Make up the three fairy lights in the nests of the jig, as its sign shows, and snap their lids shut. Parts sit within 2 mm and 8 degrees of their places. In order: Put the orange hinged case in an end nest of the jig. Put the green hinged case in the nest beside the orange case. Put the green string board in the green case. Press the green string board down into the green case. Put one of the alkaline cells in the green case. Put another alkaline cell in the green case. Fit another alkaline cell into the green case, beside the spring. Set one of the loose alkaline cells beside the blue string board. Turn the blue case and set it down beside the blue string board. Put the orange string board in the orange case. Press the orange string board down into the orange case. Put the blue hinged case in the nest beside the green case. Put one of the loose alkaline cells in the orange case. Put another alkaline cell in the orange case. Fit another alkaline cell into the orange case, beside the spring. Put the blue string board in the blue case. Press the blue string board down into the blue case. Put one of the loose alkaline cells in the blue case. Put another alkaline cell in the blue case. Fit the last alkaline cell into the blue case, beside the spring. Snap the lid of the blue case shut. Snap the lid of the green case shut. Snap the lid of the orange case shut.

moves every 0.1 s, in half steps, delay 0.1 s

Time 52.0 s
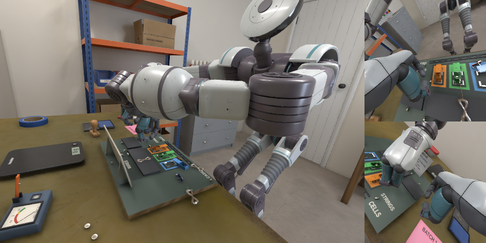C518 R451569439500600499447500415003t524541633i527575636m509554593e477521577 L473576414499600500456499410003t524459633i527425635m509446593e553514337

L510528495500496500500e510510492
L507522497e505506496
L502512501
hold
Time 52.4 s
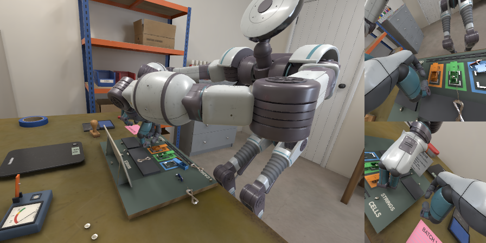C518 R451569439500600499447500415003t524541633i527575636m509554593e477521577 L475581413499600500458499409003t524459633i527425635m509446593e554515336

L500502500
Lt500498500i500502500
Lt500495500i501505500
hold
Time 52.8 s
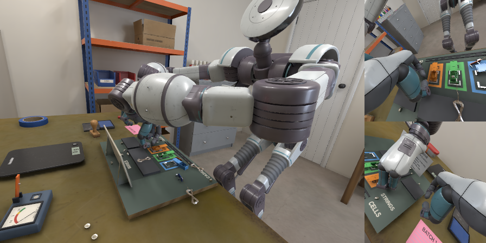C518 R451569439500600499447500415003t524541633i527575636m509554593e477521577 L475581413499600500458499409002t524458633i527425636m509446593e554516336

Lt500496500i501505500
Lt500497500i500505500
Lt500497500i500505500
Lt500496500i500504500
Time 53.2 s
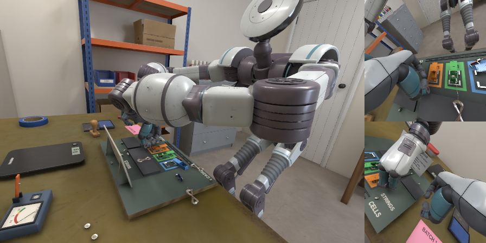C518 R451569439500600499447500415003t524541633i527575636m509554593e477521577 L475581413499600500458499409000t524453634i528432636m509446593e554516336

Lt500499499i500501499
Lt501497497i501504497m500500498
Lt501494496i501506496m500501496
Li501507496
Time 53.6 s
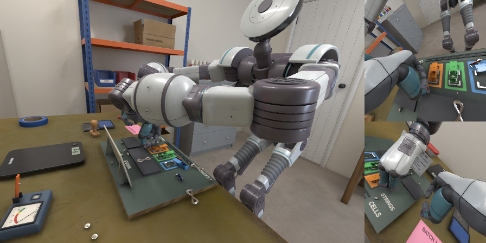C518 R451569439500600499447500415003t524541633i527575636m509554593e477521577 L475581413499600500458499409000t524453633i527432636m509446592e554516336

L500496500501498498500t501493496m500500496
L500484500501496498500m500500496
L502472497500488500500m500500496
L506472494498466499500m500500496e532480470
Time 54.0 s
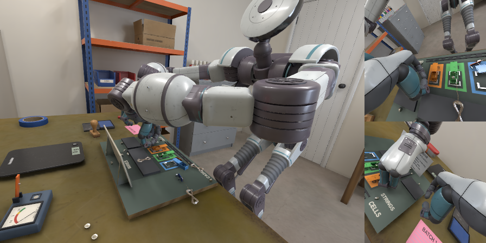C518 R451569439500600499447500415003t524541633i527575636m509554593e477521577 L475579413500600500460500408000t524453633i527433636m509446587e555515335

L512482488497442498500e554478454
L516488482497420498500m500500496e574474440
L519492481497408498500e583470438
L519492481497408501500m500500497e582460443
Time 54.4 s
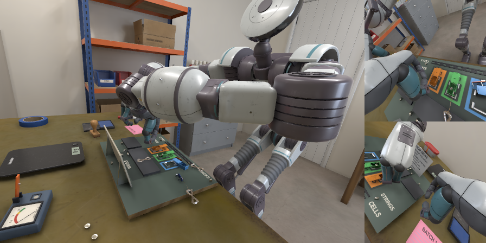C518 R451569439500600499447500415003t524541633i527575636m509554593e477521577 L477576410502600497502497400000t524453633i527433636m509446582e568509325

L519494484498414503500m500499498e573452453
L519496484498420503500e566450461
L517496484501426503500m500498498e553452471
L517496484501432503500e543470480
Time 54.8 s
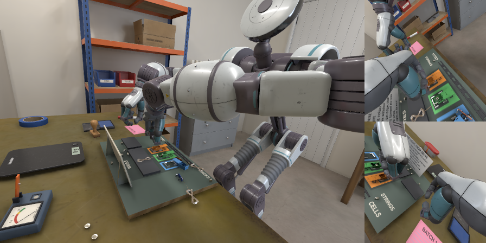C518 R451569439500600499447500415003t524541633i527575636m509554593e477521577 L481575407503600496558495419000t524453633i527433636m509445580e580499317

L517498484498432503500e542516481
L517498484498430503500e544564482
L518502483500426504500e535574489
L517500480500422504500
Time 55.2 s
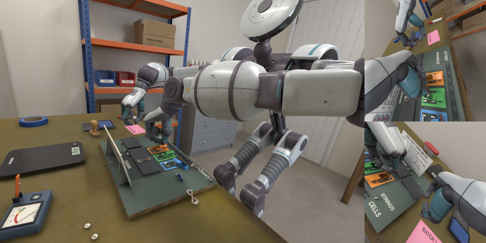C518 R451569439500600499447500415003t524541633i527575636m509554593e477521577 L484574404503600498589496455000t524453633i527433636m509444578e588507314

L517498480498416503500
L519498481498410503500
L521500480498406503500e469528516
L521500480498410503500e460522520
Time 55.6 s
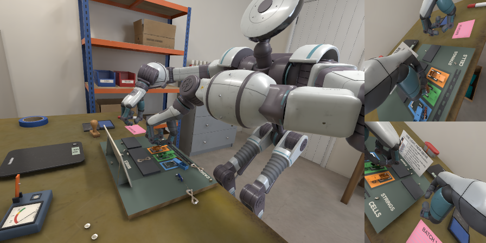C518 R451569439500600499447500415003t524541633i527575636m509554593e477521577 L488574400501600500599499513000t524453633i527433636m509444578e588514315

L519502481497416501500e449520525
L513510487497438501500e457522525
L508522495497464498500e471522517
L504522498497486498500e485514509
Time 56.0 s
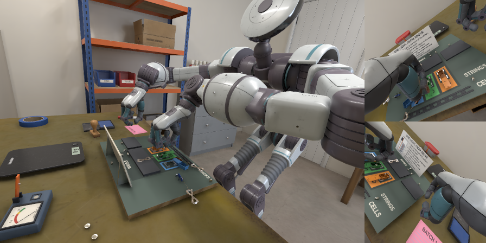C518 R451569439500600499447500415003t524541633i527575636m509554593e477521577 L491575397499600501580501560000t524453633i527433636m509444578e581518319

L503514499
hold
hold
L499502502499504502500
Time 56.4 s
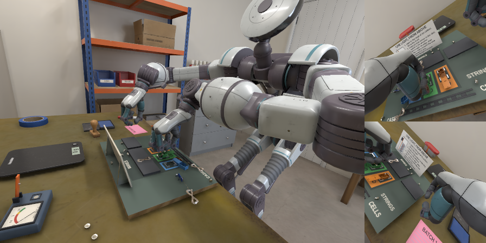C518 R451569439500600499447500415003t524541633i527575636m509554593e477521577 L492577396499600500578501563000t524453633i527433636m509444578e580519319

L498506503498508503500
L501510503495506509500
L502510501494502510500
L500508500495500509500
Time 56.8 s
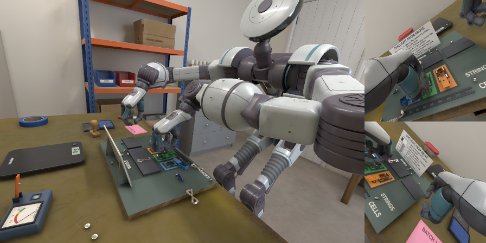C518 R451569439500600499447500415003t524541633i527575636m509554593e477521577 L491579397495600498580505560000t524453633i527433636m509444578e581520319

L498504499
hold
L498500499t501495498i501505497
Lt500498499i500502499
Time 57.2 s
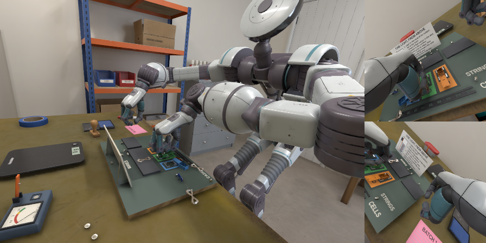C518 R451569439500600499447500415003t524541633i527575636m509554593e477521577 L491579396493600496580508560000t524453633i527433636m509444578e581521319

Lt500501500i500499500
hold
Lt500502500i500498500
Lt500504500i499495500m500501505
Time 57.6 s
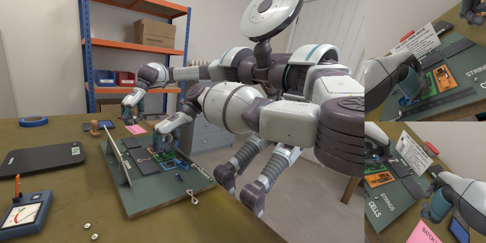C518 R451569439500600499447500415003t524541633i527575636m509554593e477521577 L491579396493600496580508560000t524454633i527432636m509444578e581521319

Lt500505500i499493500m500501507
Lm500500507
Lm500500508
Lm500500507
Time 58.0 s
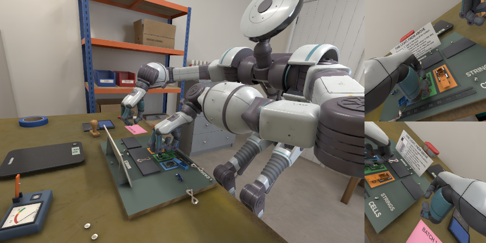C518 R451569439500600499447500415003t524541633i527575636m509554593e477521577 L491579396493600496580508560003t524458633i526425636m509445586e581521319

Lm500501506
Lm500500502
Lm500500501
Lm500500501
hold
L500498500
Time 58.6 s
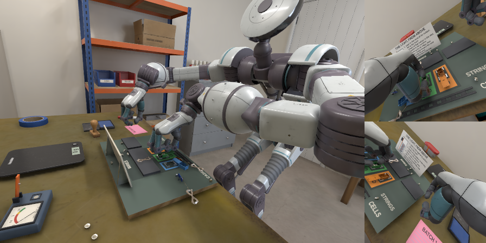C518 R451569439500600499447500415003t524541633i527575636m509554593e477521577 L491579396493600496580508560003t524459633i526425636m509446593e581521319

L498486499500502500500
L494474499500508500500
L479474496497526501500e511468490
L462482493492546502500e522464483
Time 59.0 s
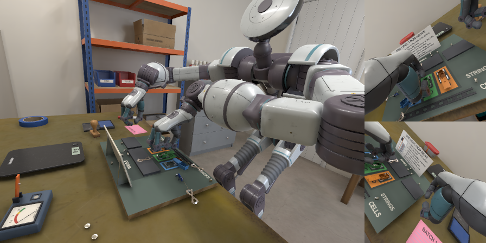C518 R451569439500600499447500415003t524541633i527575636m509554593e477521577 L489576396493600496584509554003t524459633i526425636m509446593e582518318

L440490487489570503500e530458481
L428494484486586503500e537458478
L422494482485592502500e523454486
L423492483483592501500e507446493
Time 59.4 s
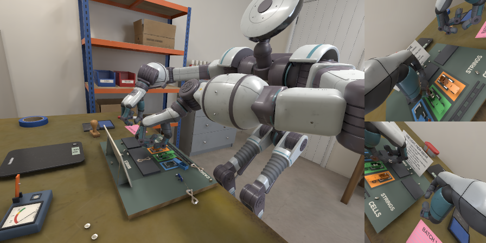C518 R451569439500600499447500415003t524541633i527575636m509554593e477521577 L476574393489599490599512501003t524459633i526425636m509446593e586509315

L428492487484584499500e487440502
L436492489487572499500e476442509
L442494490487566499500e463434517
L445494490487562499500e458434523
